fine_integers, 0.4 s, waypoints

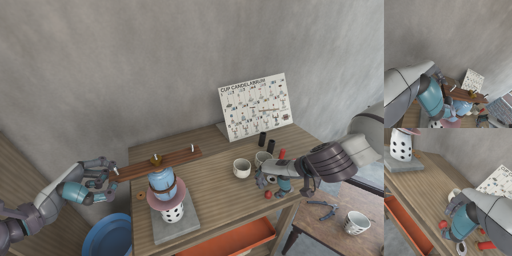R 553 -270 64, -1 0 -100, 100 5 -1, 38, tips 21 29 153, 33 87 154, 9 87 154. L 749 165 290, -25 -89 -37, -96 27 0, 19, tips 24 -31 133, 25 -85 135, 9 -56 78. Camera 374 142 652, 69 -41 -59, -57 -82 -10
55269,-26951,6392,-21635,-22716,118,3804,2144,2879,15302,3324,8714,15435,904,8733,15448,74917,16520,29024,12368,-16386,8402,1940,2404,-3058,13311,2527,-8505,13539,853,-5572,7829

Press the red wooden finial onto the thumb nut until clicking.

55180,-26895,3513,-21639,-22734,69,3818,2158,2856,15305,3319,8708,15437,901,8780,15425,74900,16568,29067,12365,-16390,8405,409,2477,-3969,12989,2758,-7348,13085,851,-5574,7818
